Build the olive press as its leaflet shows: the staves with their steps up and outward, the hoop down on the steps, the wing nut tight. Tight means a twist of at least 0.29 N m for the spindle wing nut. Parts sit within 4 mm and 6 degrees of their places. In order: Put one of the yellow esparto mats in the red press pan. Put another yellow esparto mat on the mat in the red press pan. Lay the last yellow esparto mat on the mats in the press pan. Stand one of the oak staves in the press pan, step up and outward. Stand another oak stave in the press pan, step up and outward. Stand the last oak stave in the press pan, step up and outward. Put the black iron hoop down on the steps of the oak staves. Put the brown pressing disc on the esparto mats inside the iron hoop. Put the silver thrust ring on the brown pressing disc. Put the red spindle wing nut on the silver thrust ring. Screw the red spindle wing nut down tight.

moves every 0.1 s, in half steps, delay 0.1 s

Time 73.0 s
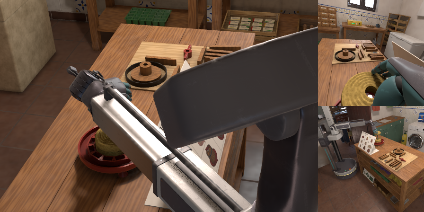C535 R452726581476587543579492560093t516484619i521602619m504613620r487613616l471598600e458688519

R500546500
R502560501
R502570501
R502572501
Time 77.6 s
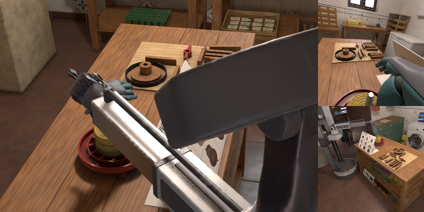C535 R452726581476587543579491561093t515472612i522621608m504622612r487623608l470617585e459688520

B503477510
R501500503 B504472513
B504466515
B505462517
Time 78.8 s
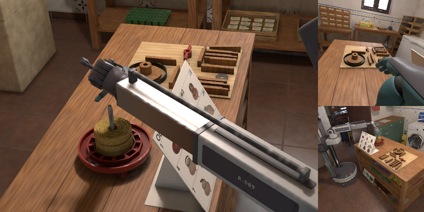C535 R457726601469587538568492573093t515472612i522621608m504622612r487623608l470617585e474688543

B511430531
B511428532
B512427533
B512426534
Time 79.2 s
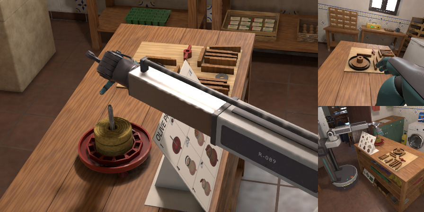C535 R458726612466587535560492579093t515472612i522621608m504622612r487623608l470617585e481688556

B512425534
B512424534
B512424534
B512425533
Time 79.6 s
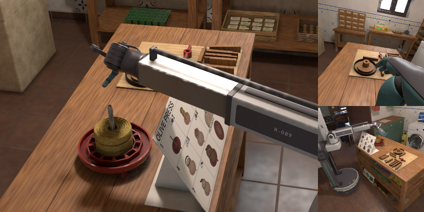C535 R457726624462587532552492585093t515472612i522621608m504622612r487623608l470617585e486688571

B512426533
B511427533
B511429532
B511430531
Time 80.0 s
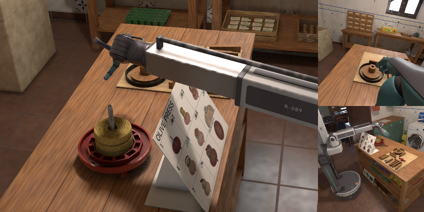C535 R456726635459587528544492590093t515472612i522621608m504622612r487623608l470617585e490688585

B511432530
B510435529
B509439528
B509442526
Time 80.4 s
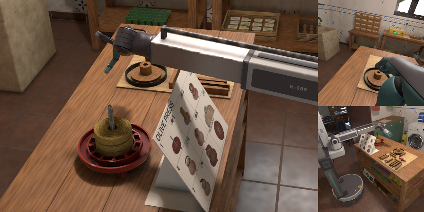C535 R454726646457587524535492593093t515472612i522621608m504622612r487623608l470617585e492688598

B508445524
B507449523
B507453521
B507458519
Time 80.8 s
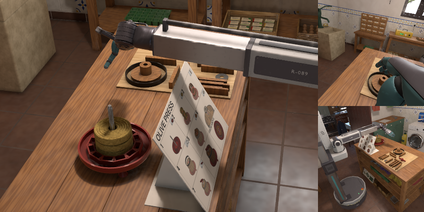C535 R452726654455587521529492595093t515472612i522621608m504622612r487623608l470617585e493688609

B506462517
B504467515
B503472512
B503478510
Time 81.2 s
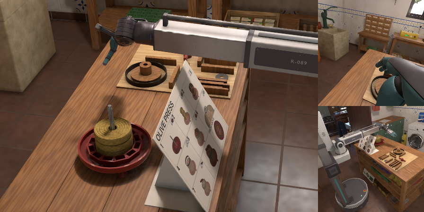C535 R450726659455587519524492597093t515472612i522621608m504622612r487623608l470617585e493688616

B503483508
B502488505
B501493503
hold
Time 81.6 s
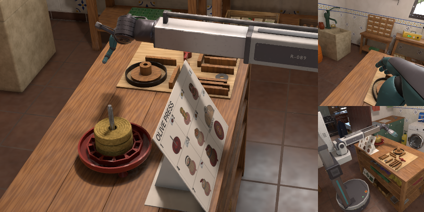C535 R449726662454587518522492597093t515472612i522621608m504622612r487623608l470617585e493688618

hold
hold
Rt500500501i499499501
Rt500503504i498496504m500486505r500494503l500499501
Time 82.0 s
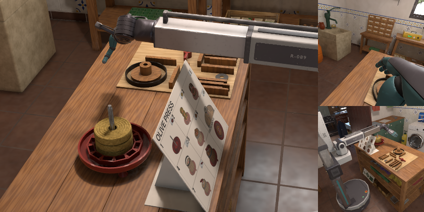C535 R449726661454587518522492597093t515472612i522621608m504622612r487623608l470617585e493688618

Rt502508507i496490507m500454504r499472509l501485512
Rt501512508i495486509m501429488r501430497l504452517
Rt500513506i496487507m502436475r503421474l508428500
Rt499510503m502462475r505442462l510434475
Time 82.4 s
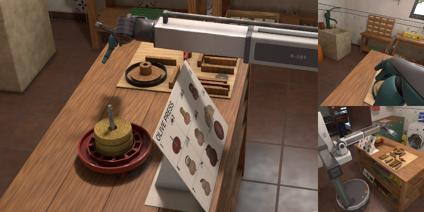C535 R449726661454587518522492597089t516482620i517609616m504563611r487572615l473586603e493688618

Rt500505501m501486485r503476471l505463473
Rt501502499m501495492l504487480
Rt499501499m500496495r500499496l502498494
R507502505t499504500i500497501r500499498l502498495
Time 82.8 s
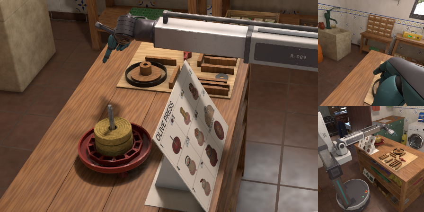C535 R449726661454587518522492597066t516490622i516603619m506539589r491532580l480534575e493688618

R521506514t499507500i500494502l502499497
R541512525t500509500i500492502m500500499
R564520538499500498500t500510500i500490502
R584526550498498496500t500510500i500491502
